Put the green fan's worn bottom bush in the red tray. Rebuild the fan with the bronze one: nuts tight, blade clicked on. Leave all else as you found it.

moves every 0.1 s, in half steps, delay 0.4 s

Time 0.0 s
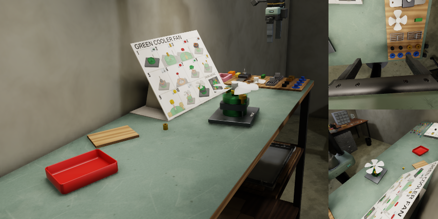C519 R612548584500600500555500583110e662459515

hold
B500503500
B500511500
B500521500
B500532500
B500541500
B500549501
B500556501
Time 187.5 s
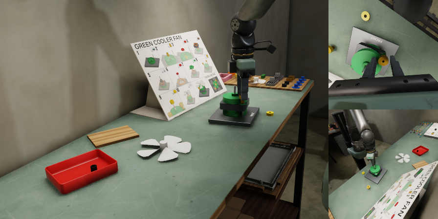C519 R560581500500600500512500401033e600462445

R500500500500394500500
R500500500500394500500
R498500499500392500500
R500500500500392500500
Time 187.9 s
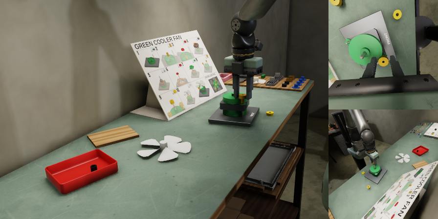C519 R560581500500600500581500442033e602462446

R500500500500394500500
R500500500500394500500e514500515
R500500500500392500500
R502500501500392500500
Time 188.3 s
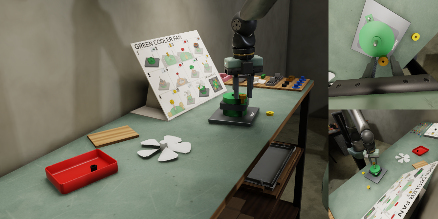C519 R560581500500600500598500520033e604462448

R500500500500392500500
R500500500500392500500
R500500500500392500500
R498502499500394500500
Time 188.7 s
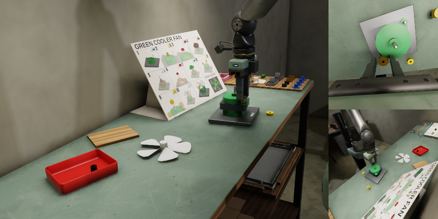C519 R560581500500600500552500585033e607462450

R500502500500394500500
R500500500500392500500
R500498500500392500500
R500500500502394501500
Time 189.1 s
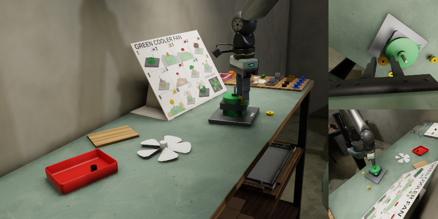C519 R560581500500600500472500596033e609462452

R500500500502392501500
R500500500500392500500
R500500500500394500500
R500500500500402500500e521506518
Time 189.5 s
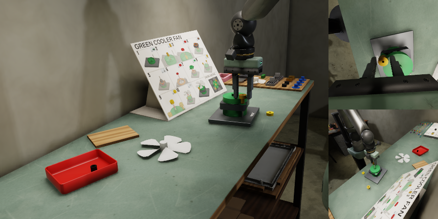C519 R560581500500600500411500545033e611463455

R500500500500438500500
R500500503500478500500
hold
hold
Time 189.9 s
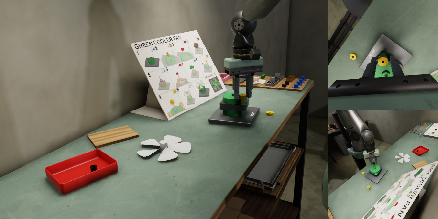C519 R560581500500600500406500466033e615463457

R500500500500502500467
hold
R501500498500500500500
hold
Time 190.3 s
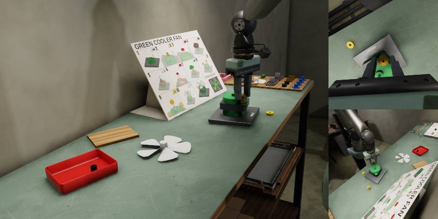C519 R560581500500600500419500441033e617464459

R500500500500524500500
R500500500500568500500
R500502500500598500500
R500500500500606500500
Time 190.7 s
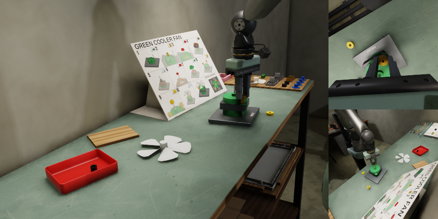C519 R560581500500600500419500441023e617464459

R500500500500608500500
R500502500500608500500
R500502500500608500500
R500500500500608500500
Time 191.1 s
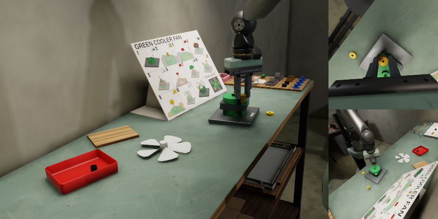C519 R560581500500600500402500482023e614463457

R500500500500608500500
R498502499500608500500
R498502499500608500500
R498500499500606500500
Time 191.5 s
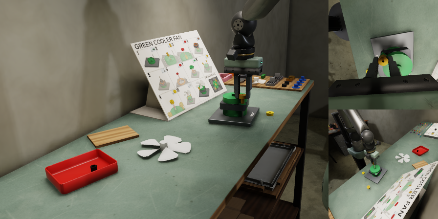C519 R560581500500600500420500560023e611463454

R498500499500606500500
R500502500500608500500
R500502500500608500500
R500500500500606500500
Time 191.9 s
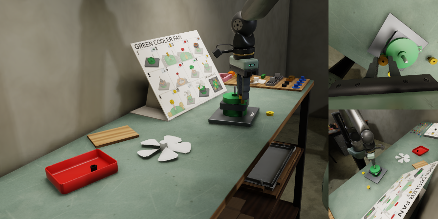C519 R560581500500600500489500599023e608462452

R500500500500606500500
R500502500500608500500
R500502500500608500500
R500500500500608500500
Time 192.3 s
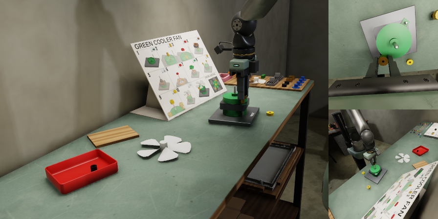C519 R560581500500600500566500575023e606462449

R500500500500608500500
R500502500500608500500
R500502500500606500500e494500498
R500500500500608500500
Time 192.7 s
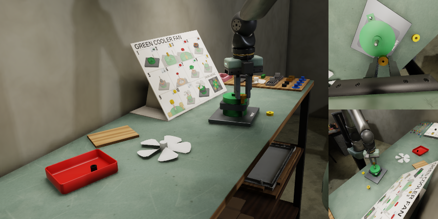C519 R560581500500600500600500503023e604462448

R500502500500608500500
R500502500500608500500
R500502500500606500500
R500502500500606500500
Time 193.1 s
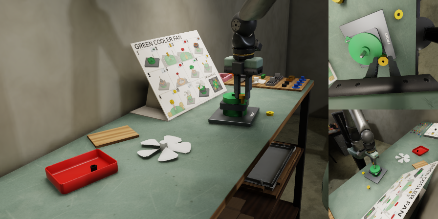C519 R560581500500600500571500429023e602462446

R500500500500582500500
R500500500500540500500
hold
hold
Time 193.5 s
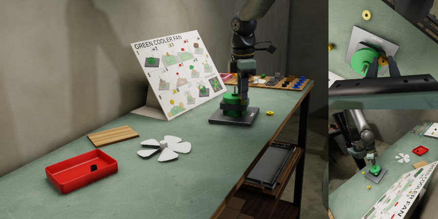C519 R560581500500600500496500400023e600462444

R500500500500454500510
R501500498500408500500
R501500498500392500500
R500500500500392500500
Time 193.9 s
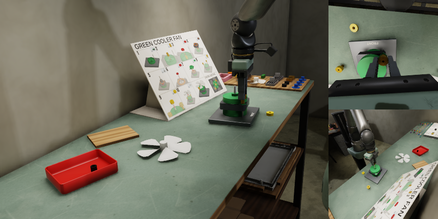C519 R560581500500600500459500409023e598462444

R499500502500394500500
R499500502500394500500
R500500500500392500500
R500500500500392500500
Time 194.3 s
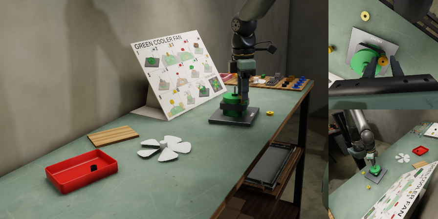C519 R560581500500600500513500401033e600462445

R500500500500394500500
R500500500500392500500
R500500500500392500500
R500500500500392500500e516502512
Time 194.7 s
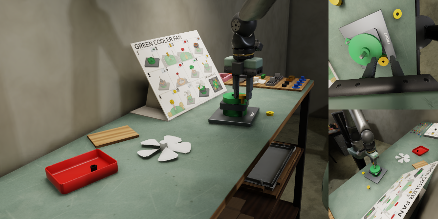C519 R560581500500600500581500442033e602462446

R500500500500394500500
R502500501500394500500
R500500500500392500500
R500500500500392500500
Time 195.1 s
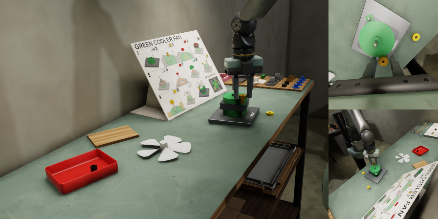C519 R560581500500600500598500520033e604462448

R500500500500392500500
R500500500500394500500
R500500500500394500500
R500500500500392500500
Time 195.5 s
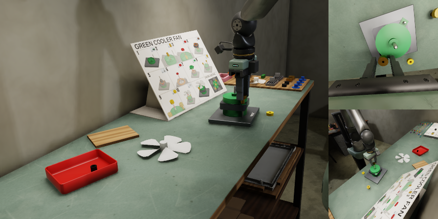C519 R560581500500600500552500585033e607462450

R500502500500392500500
R501502498500392500500
R501500498500392500500
R500500500502394501500
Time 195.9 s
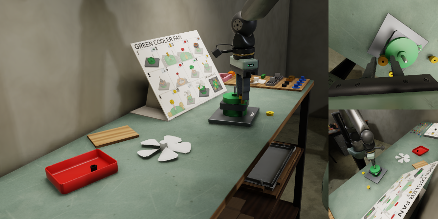C519 R560581500500600500473500596033e609463452

R499500502502394501500
R500500500500392500500e520504517
R500500500500392500500
R500500500500400500500
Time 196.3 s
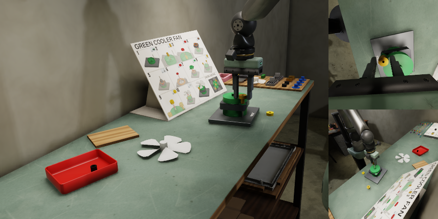C519 R560581500500600500411500545033e611463454

R500500500500438500500
hold
R500500500
hold
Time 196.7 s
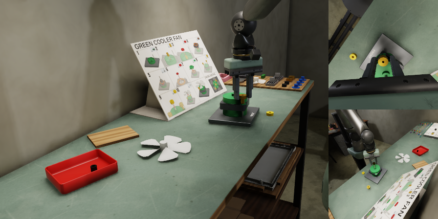C519 R560581500500600500406500465033e615464458

R500500500500500500467
hold
hold
hold
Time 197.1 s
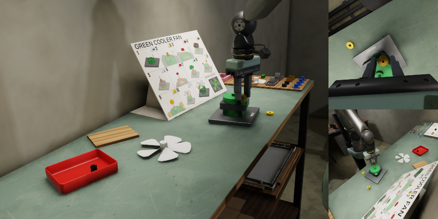C519 R560581500500600500419500441033e616464459

R500500500500508500500
R500500500500546500500
R500500500500588500500
R500500500500606500500
R500500500500610500500
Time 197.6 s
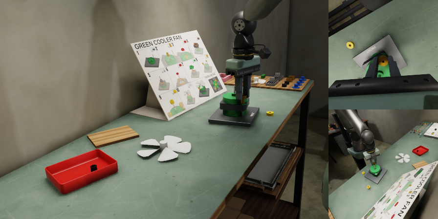C519 R560581500500600500419500441023e616464459

R500500500500610500500
R500500500500608500500
R500500500500608500500
R500500500500608500500
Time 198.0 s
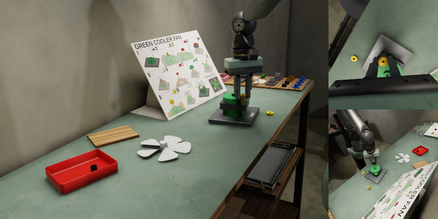C519 R560581500500600500400500493023e614463456

R500500500500610500500
R500500500500610500500
R500500500500610500500
R500500500500608500500
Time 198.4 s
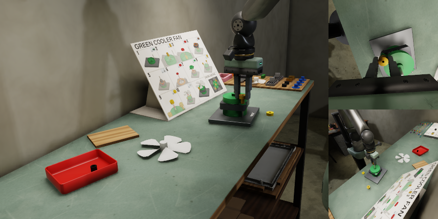C519 R560581500500600500428500569023e610463453

R500500500500608500500
R500500500500610500500
R500500500500608500500
R500500500500608500500
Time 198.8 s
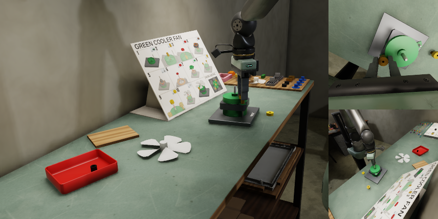C519 R560581500500600500503500600023e608462451

R500500500500610500500
R500500500500610500500
R500500500500608500500
R500500500500610500500e495500496
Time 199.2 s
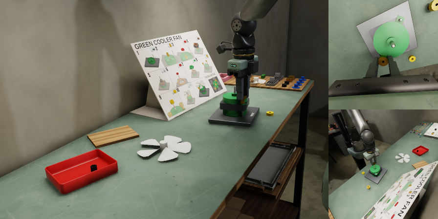C519 R560581500500600500576500565023e605462449

R500500500500610500500
R500500500500610500500
R500500500500610500500
R500500500500602500500
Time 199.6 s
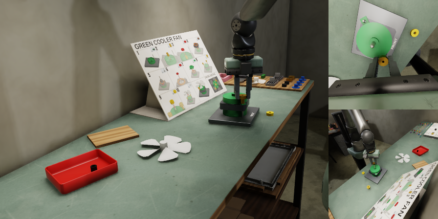C519 R560581500500600500599500487023e603462447

R500500500500564500500
R500500500500522500500
hold
hold
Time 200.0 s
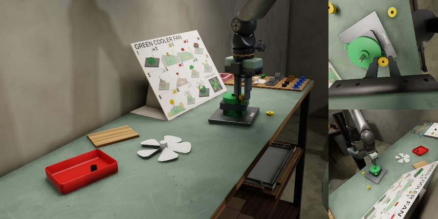C519 R560581500500600500557500418024e601462446

R500500500500544500500
R500500500500580500500
R500500500500558500500
hold
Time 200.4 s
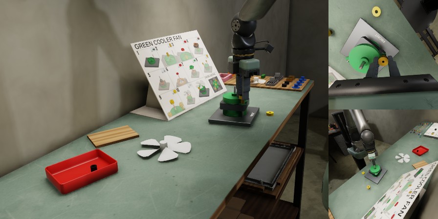C519 R560581500500600500532500405022e601462445

hold
hold
R500500500500504500511
hold
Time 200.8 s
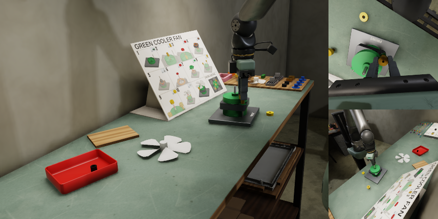C519 R560581500500600500496500400022e599462444

hold
hold
R500490500500498500500
R500472500500492500500
